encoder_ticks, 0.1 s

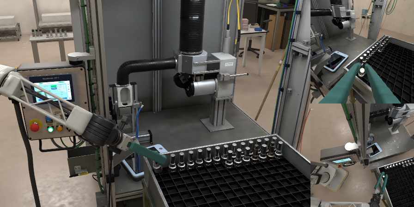R joints -18 28 88 56 51 -91, 944 556 937, 16 72 -67, 97 -22 -1, 19. Torso joints 170. Camera 1518 -487 1767, -44 79 -43, 87 48 0
1848,2367,3046,2680,2631,1012,19,170

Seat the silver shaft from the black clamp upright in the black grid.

1853,2408,2986,2683,2713,959,0,170
